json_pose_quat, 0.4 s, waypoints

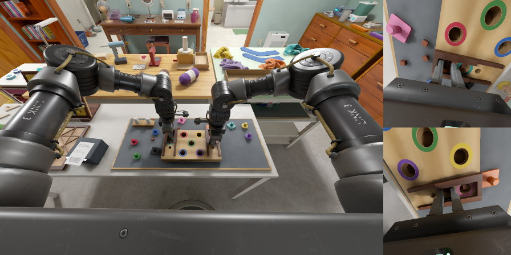R 473 -102 57, 0 -1 -100, 100 1 0, 18. L 513 118 57, 0 1 -100, -100 -1 0, 18. Base. Head 1 53. Camera 124 1 627, 60 1 -80, 2 -100 0
{"right": {"position": [0.473, -0.102, 0.057], "rotation": [0.002, 0.704, 0.711, -0.003], "gripper": 0.018}, "left": {"position": [0.513, 0.118, 0.057], "rotation": [0.004, -0.711, 0.703, 0.001], "gripper": 0.018}, "base": [0.000, 0.000, 0.000], "head": [0.015, 0.926]}

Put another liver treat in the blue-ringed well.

{"right": {"position": [0.476, -0.118, 0.083]}, "left": {"position": [0.512, 0.125, 0.082], "rotation": [0.003, -0.735, 0.678, 0.002]}}
